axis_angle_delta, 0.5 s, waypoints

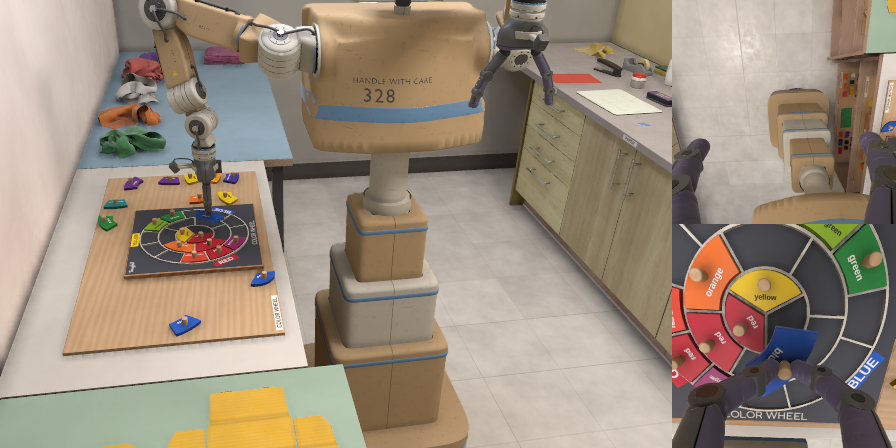R -45 -465 88, 0 0 -100, -100 0 0, 6, tips 0 -11 145, 0 12 146. L 394 109 509, 0 0 -100, 0 -100 0, 126, tips 0 75 146, 0 -74 147. Base. Camera 1491 -443 897, -85 18 -49, 19 98 3

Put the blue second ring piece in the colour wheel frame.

right position: -4.3 -0.1 -2.5; rotation: -0.02 -0.04 1.00 6.1; gripper: 0.0; thumb: 0.0 1.5 -0.7; index: 0.0 -2.1 -1.0
left position: 0.0 0.0 0.0; rotation: 0.91 -0.42 -0.03 0.2
base: -0.1 0.0 0.0
